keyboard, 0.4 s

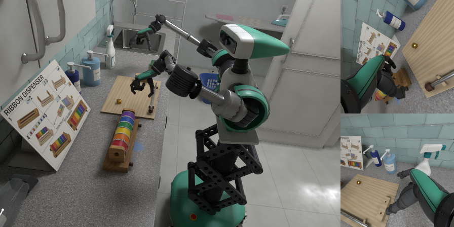R -106 611 1479, -3 77 -64, -100 0 4, 96, tips 15 -12 123, 24 105 124, 6 106 125, -10 40 66, -21 39 60. L -57 685 1066, -2 91 -40, 100 0 -5, 40, tips 15 -8 119, 15 -82 115, 6 -44 75, -10 -40 66, -22 -39 59. Base. Camera 1725, 8 59 80, 99 -13 0

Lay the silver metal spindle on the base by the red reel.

L> d38 f31 w77 i15 e1 l1 x23 thumb 2 -13 -7 index 2 9 -2
